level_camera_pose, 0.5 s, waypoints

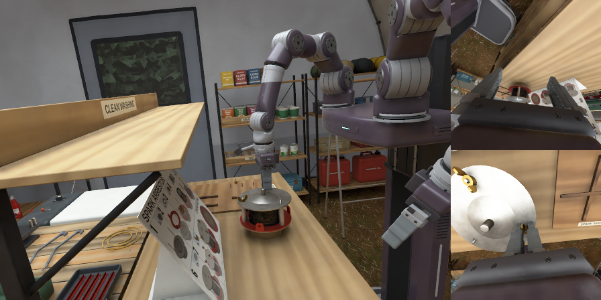R 109 352 876, 0 100 0, -10 0 99, 13. L 320 303 465, -26 87 41, -84 1 -54, 94. Base. Camera 1271, -2 23 97, 99 10 0
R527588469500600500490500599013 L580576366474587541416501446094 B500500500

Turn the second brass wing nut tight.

R527588469500600499588501547000
